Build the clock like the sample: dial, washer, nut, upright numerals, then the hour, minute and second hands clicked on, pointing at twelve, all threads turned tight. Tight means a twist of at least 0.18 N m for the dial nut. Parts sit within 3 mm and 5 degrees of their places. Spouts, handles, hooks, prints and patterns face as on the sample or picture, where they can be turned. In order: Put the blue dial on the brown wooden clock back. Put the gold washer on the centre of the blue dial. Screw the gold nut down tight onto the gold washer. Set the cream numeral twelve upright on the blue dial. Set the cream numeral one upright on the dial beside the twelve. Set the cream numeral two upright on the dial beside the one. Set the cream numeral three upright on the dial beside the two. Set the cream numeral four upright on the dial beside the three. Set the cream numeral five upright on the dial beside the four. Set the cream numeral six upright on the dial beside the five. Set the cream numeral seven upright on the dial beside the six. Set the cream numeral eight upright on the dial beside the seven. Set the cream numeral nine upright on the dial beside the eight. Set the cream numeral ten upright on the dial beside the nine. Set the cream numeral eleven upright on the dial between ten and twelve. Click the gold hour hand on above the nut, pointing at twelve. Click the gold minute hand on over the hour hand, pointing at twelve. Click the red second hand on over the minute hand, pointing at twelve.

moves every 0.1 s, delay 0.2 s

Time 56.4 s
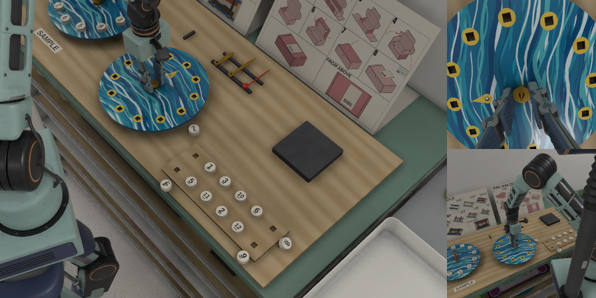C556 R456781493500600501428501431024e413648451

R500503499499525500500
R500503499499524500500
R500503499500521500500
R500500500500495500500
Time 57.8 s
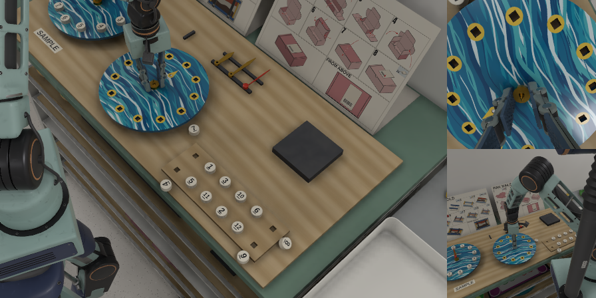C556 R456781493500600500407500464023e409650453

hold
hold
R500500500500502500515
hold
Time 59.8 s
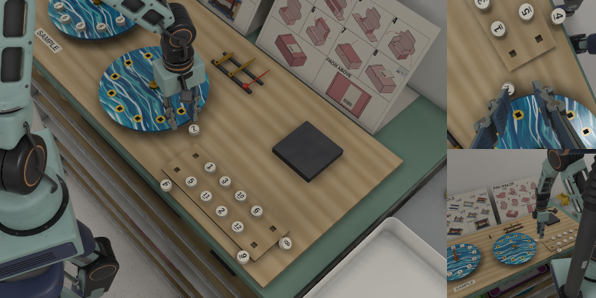C556 R478769451500600501412500452038e422634430

R530504445499494500500
R530505445499493500500
R531506444499493500500
R530509445500493499500
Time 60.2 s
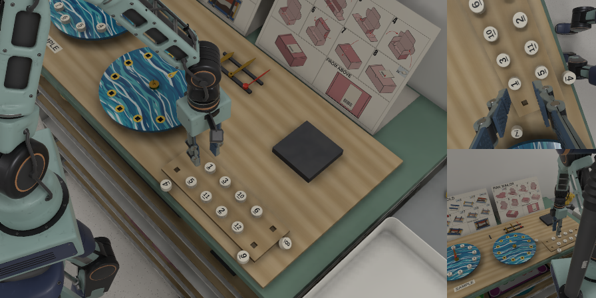C556 R491770427499600501417500445038e433634423

R528512448500493499500
R523516457499493500500
R516519471499495500500
R508518486500497499500
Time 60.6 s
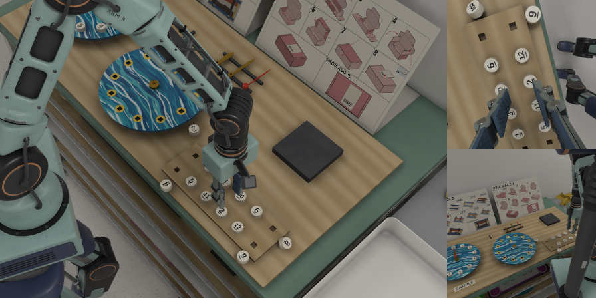C556 R503773403500600501423500436038e447638416

R502514495500499499500
R500507499
R500502501
hold
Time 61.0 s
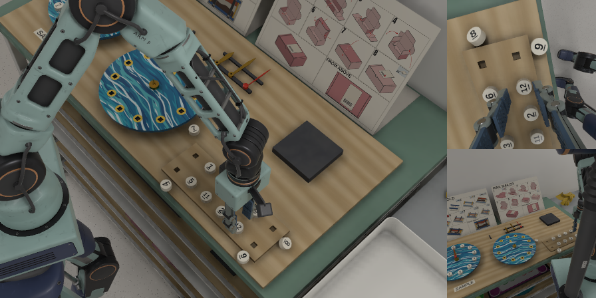C556 R507781395499600501427500432038e456642413

R500500500
R500501499
R498506498500499500500
R496510498
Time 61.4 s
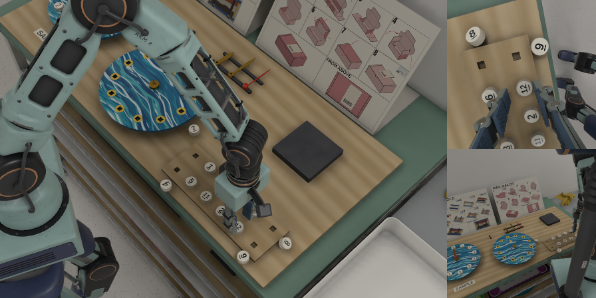C556 R508781395500600500426500432038e457643413

R497511498500499500500
R498510499
R500506500
hold
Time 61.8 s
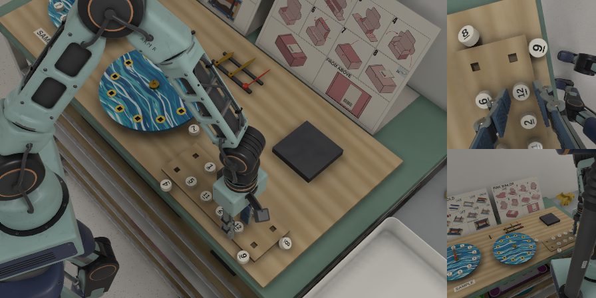C556 R506785394500600500427500431038e459644412

hold
hold
R500500500500500500462
hold
hold
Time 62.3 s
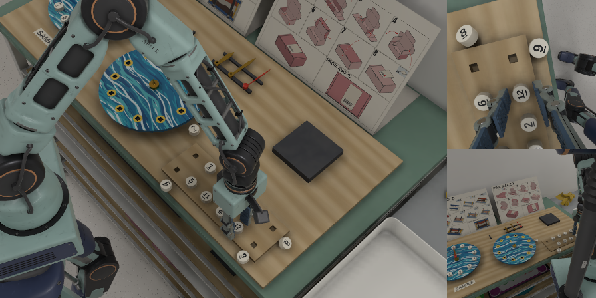C556 R506786394500600500427500431038e460645412

hold
hold
hold
R500496500
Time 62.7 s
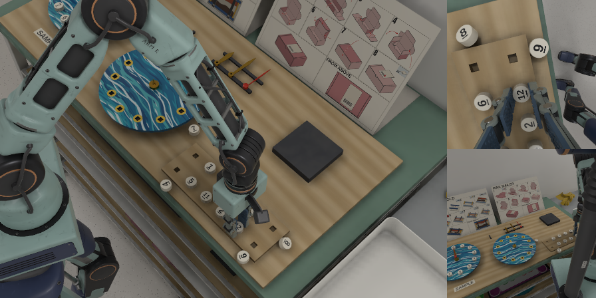C556 R506786394500600500427500431024e460645412

R500490500
R498482505
R496476514
R493474528
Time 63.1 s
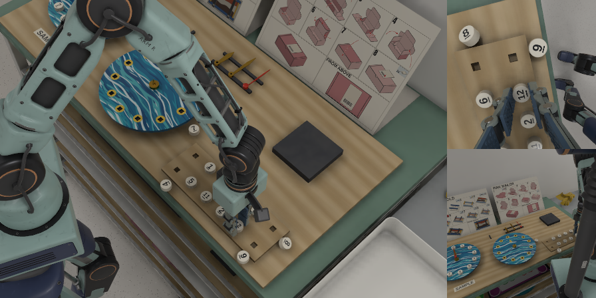C556 R506783394500600500427500431024e458644412

R489476545499500500500
R485481556e467491524
R483486559
R484489560
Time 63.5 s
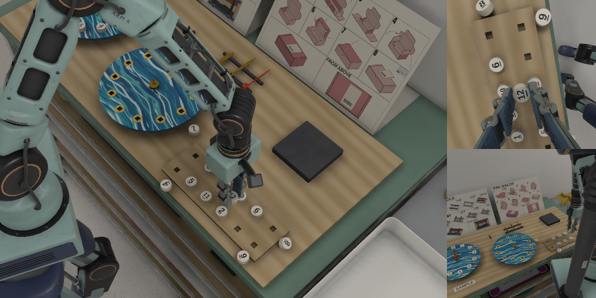C556 R503773409500600500427500431024e447638416

R484492561
R484494560
R483496560
R483497561
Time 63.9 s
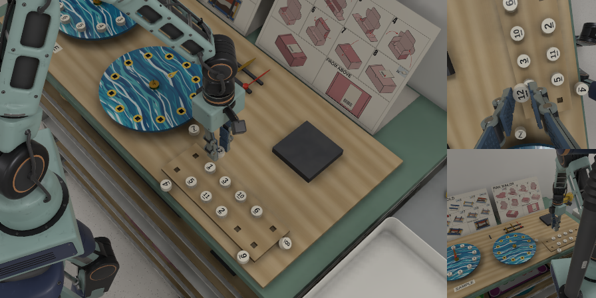C556 R496768435500600499427499431024e435636426

R483498562
R484500560
R484501561
R483502562e486516527
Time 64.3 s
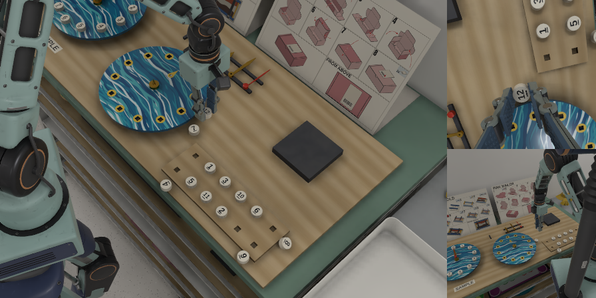C556 R489767462500600499427499431024e429639435

R483503562501500499500
R483505561
R484508559
R486512553
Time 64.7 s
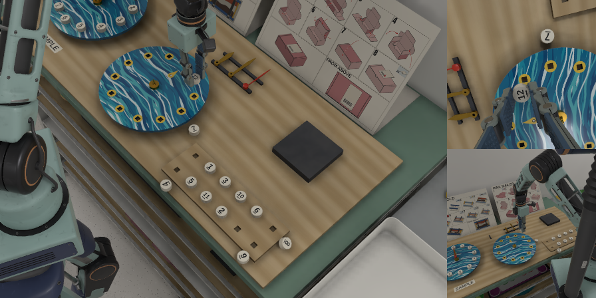C556 R482768489500600499427500431024e423647447

R488515541
R492517526
R498516511
R501512502
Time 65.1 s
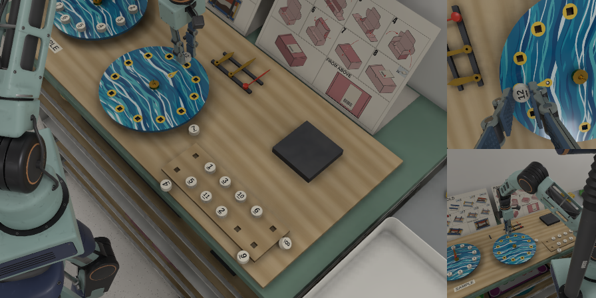C556 R476773510500600499428500431024e421657458

hold
R500501499
hold
hold
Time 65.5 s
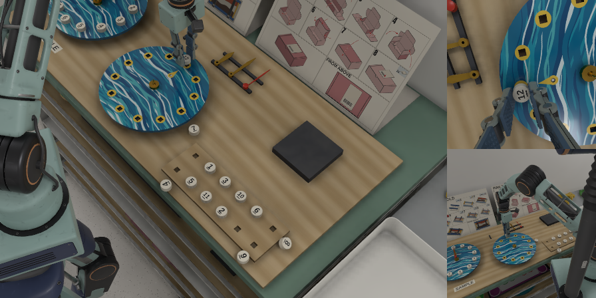C556 R476777511500600500428500431024e422661460

R501502499
R502505498499500501500
R501507499
R500507500500500500500
R500508500
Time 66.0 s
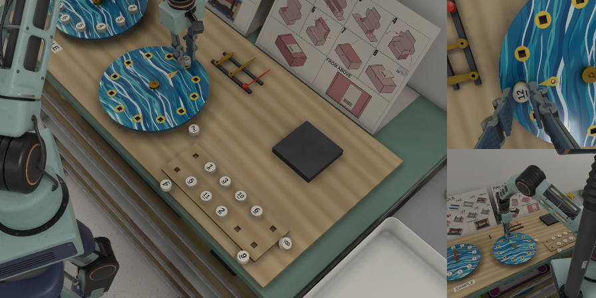C556 R476778511500600500428500431024e423661461

R500509499
R500510499
R500510499
hold
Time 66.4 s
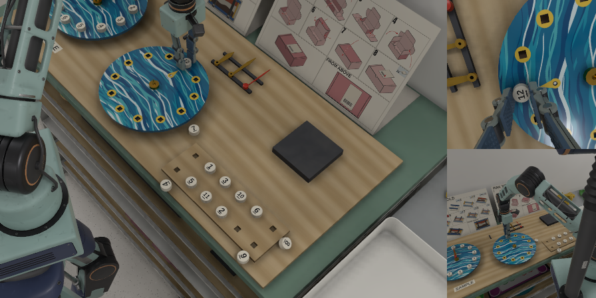C556 R476781511500600500428500431024e423663461

R500509499
R500506499
R500502499
R500501499
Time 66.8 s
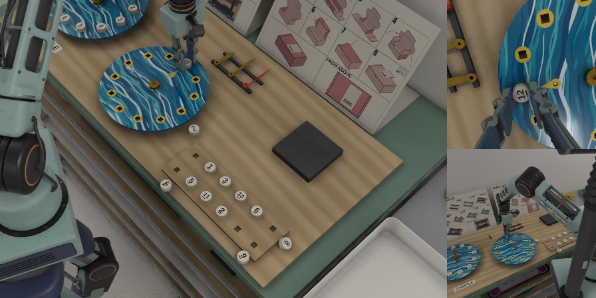C556 R476781511500600500428500431024e423663461

hold
hold
R500501499500500500514
hold
hold
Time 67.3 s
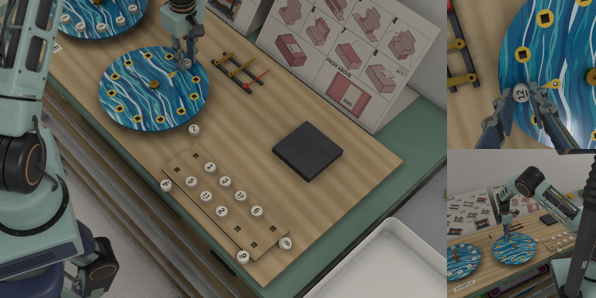C556 R476781511500600500428500431024e423662461

hold
R500496501
R500489501
R502482495
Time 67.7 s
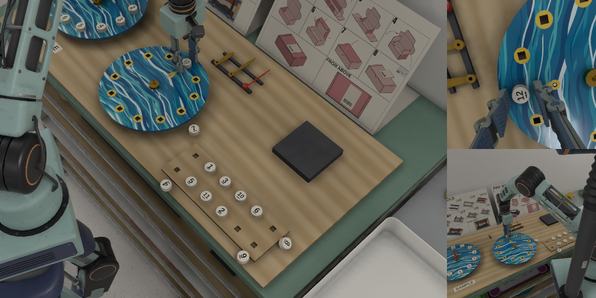C556 R476781510500600500427500431038e423662461

R504479483
R507480467500499500500
R511484452
R513489442499499501500
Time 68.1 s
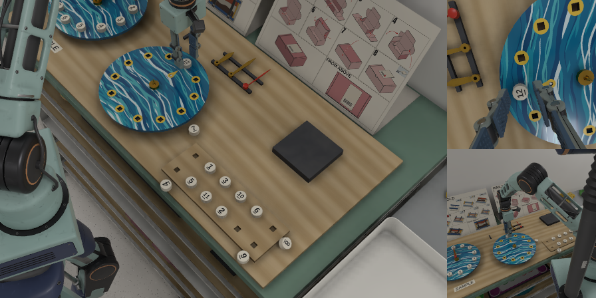C556 R477775508500600500427500431038e422658458

R513493440499498501500e505477475
R513496440
R513498440499499500500
R514501438499499500500
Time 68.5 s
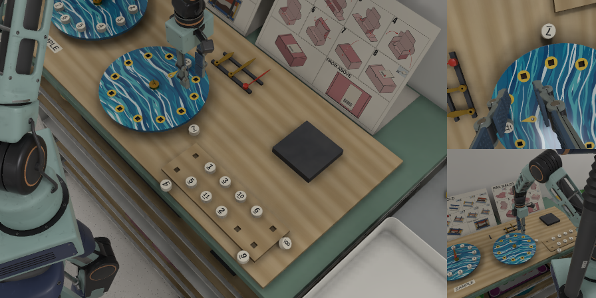C556 R482769484500600500429500429038e424646446

R514504438
R513507440499498500500
R513510440
R511515449500499500500
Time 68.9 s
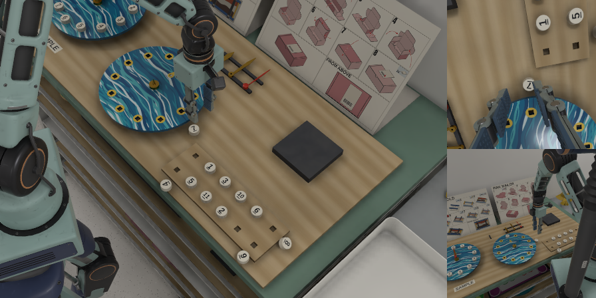C556 R487770458500600500430500429038e429639435

R508520462500499500500
R505521477
R502518491
R500511499499500500500
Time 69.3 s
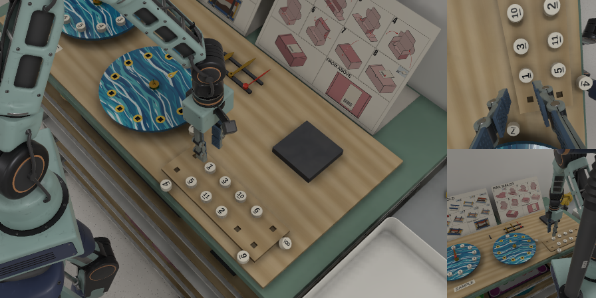C556 R492776436500600501432501427038e437638428

R500505500
hold
hold
R498505500
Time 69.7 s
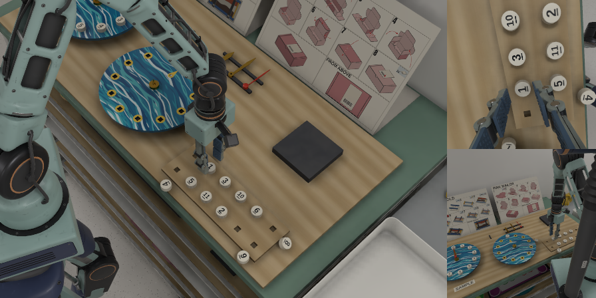C556 R492781433500600500432500427038e441640429

R497510500501500500500
R498512499
R500510499
R499506500
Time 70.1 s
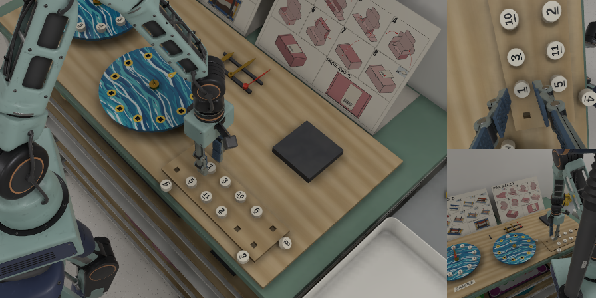C556 R491784433500600500432500427038e443641429

hold
hold
hold
R500500500500500500462
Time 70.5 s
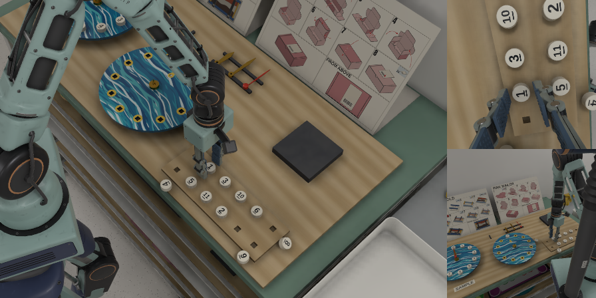C556 R491786433500600500432500427038e445643430

hold
hold
hold
hold
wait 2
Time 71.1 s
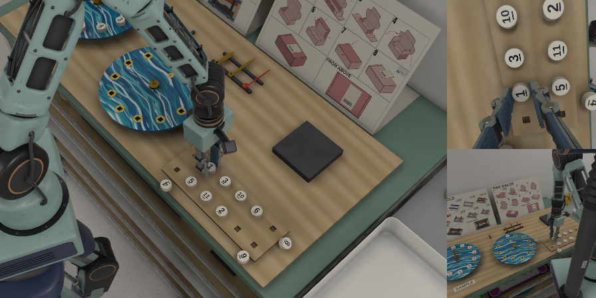C556 R491786433500600500432500427025e445643430

hold
R501499500
R501493500
R500486501
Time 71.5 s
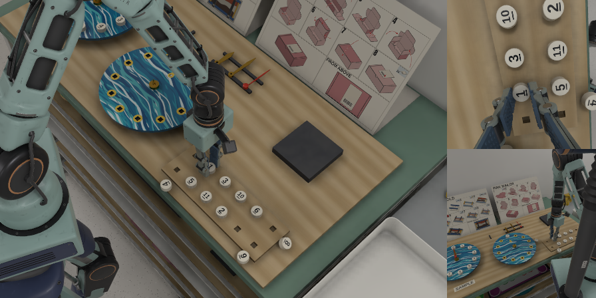C556 R491786433500600500432500427024e445643430

R498478506
R498474513
R496473528
R494474541499500500500e474497511
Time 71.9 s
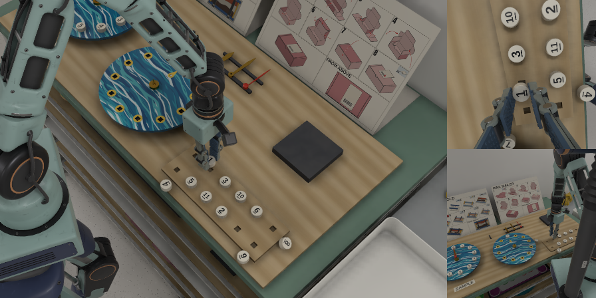C556 R491779435500600501432501427024e440640428

R493481549e478502517
R493486553e484505518
R493492553
R492495555
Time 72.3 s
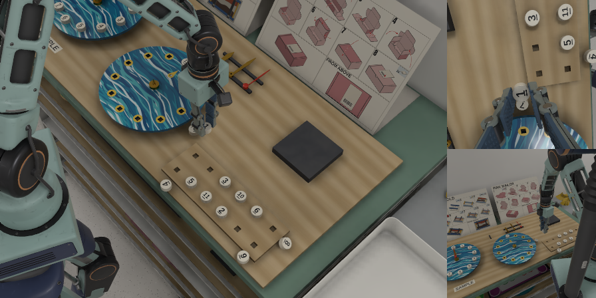C556 R489769453500600500432500427024e430638432

R491499556
R492502554
R492505554
R492509551
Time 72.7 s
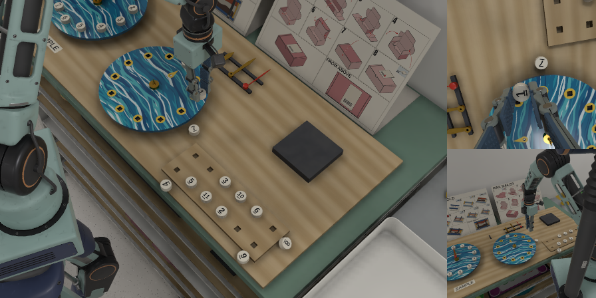C556 R485767477500600499432499427024e426643441

R494515541
R496519528
R499518513
R500516504
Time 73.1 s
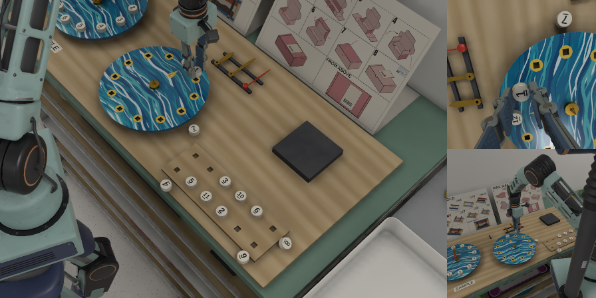C556 R483772496499600499432499427024e425652452

R500510499
R500503499
hold
hold
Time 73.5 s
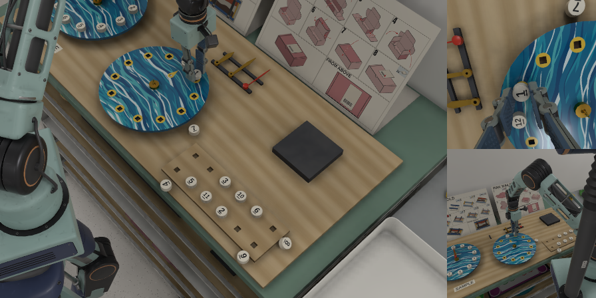C556 R483778498500600500432500427024e427656455

R499502500
R499505499
R499506499
R500506500
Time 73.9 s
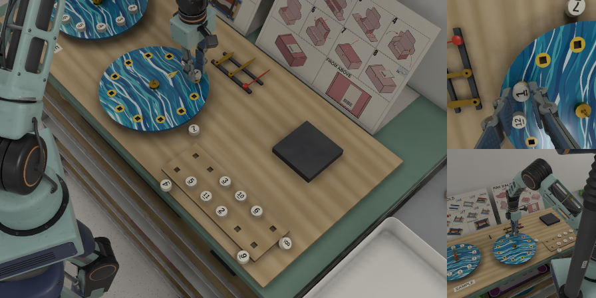C556 R482778498500600500432500427024e427656455

R500507500
R500509500
R500510500
R500510500500500500500
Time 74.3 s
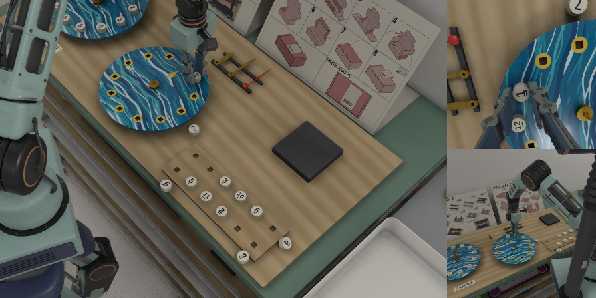C556 R482780498500600500432500427024e427657456

hold
hold
R500505500
R500501500
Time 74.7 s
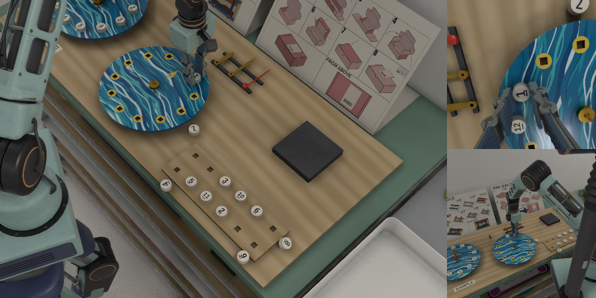C556 R482781498500600500432500427024e428658456

hold
hold
R500500500
R500500500500500500514
hold
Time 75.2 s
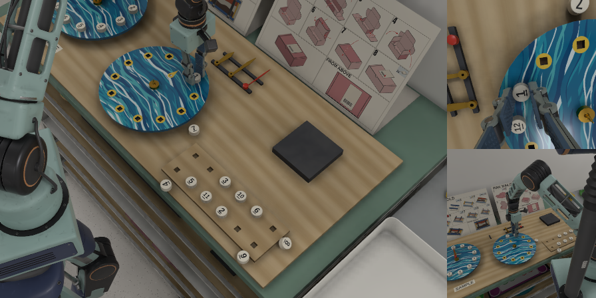C556 R482781498500600500432500427024e427657456

hold
hold
R500499500
R500493500
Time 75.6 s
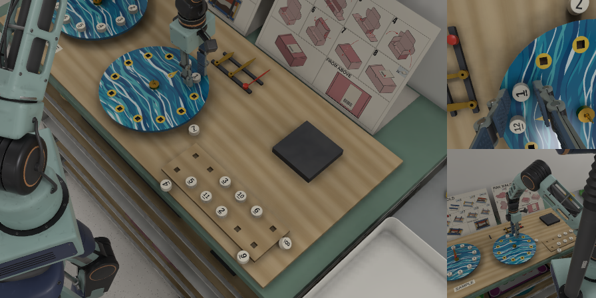C556 R482781498500600500432500427038e427657456

R501485498
R503480487
R505480474e495481484
R508484457500499500500
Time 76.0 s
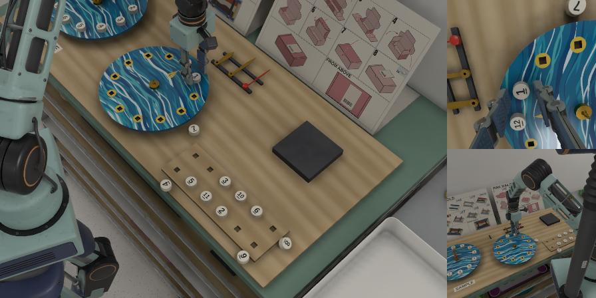C556 R482778498500600500432500427038e427656455

R510487445
R512491438
R512494437
R512497437499499500500
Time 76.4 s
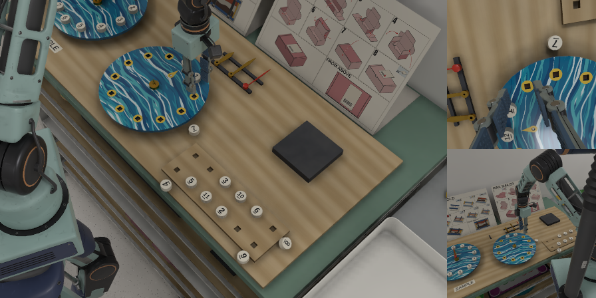C556 R485771481500600501433501426038e426646445

R512499438
R512500439
R512501439499499501500
R512503438
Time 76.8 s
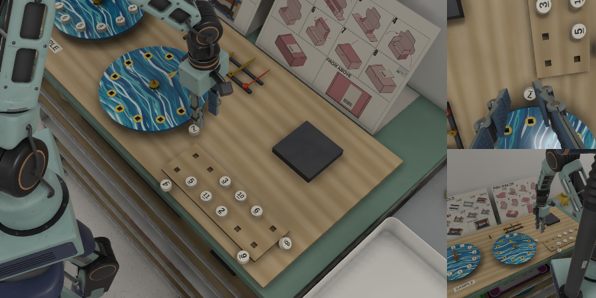C556 R490769453501600501433501425038e431638432

R512506438499499500500
R511509439
R511513441e521504485
R509517453500499500500e523508490
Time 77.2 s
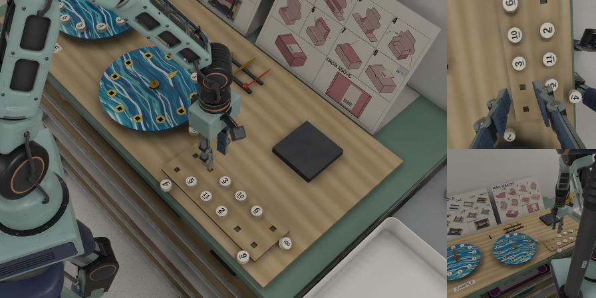C556 R495770426500600501434501424038e437635422

R506520468e523509493
R502519483
R500515495499500500500
R500508500
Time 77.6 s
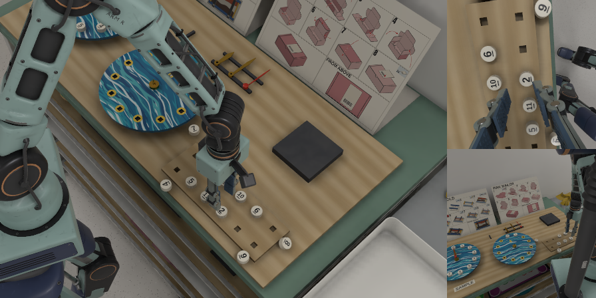C556 R499777406500600501435501424038e447637416

hold
hold
R498505499
R497511499
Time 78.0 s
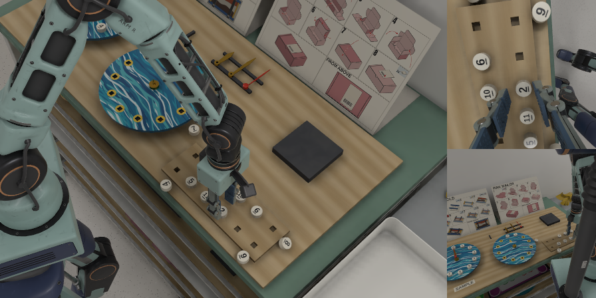C556 R499781404500600500435500424038e450640416

R498512499
R500509500
R500505500
hold
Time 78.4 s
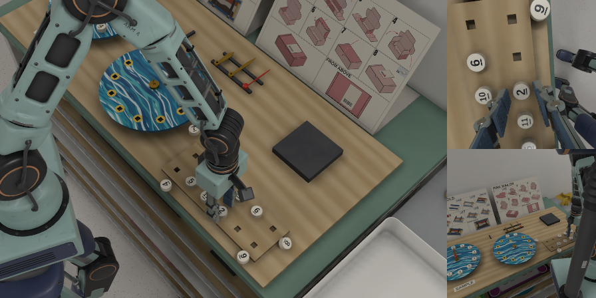C556 R498785404500600500435500424038e453641416

hold
R500500500500500500462
hold
hold
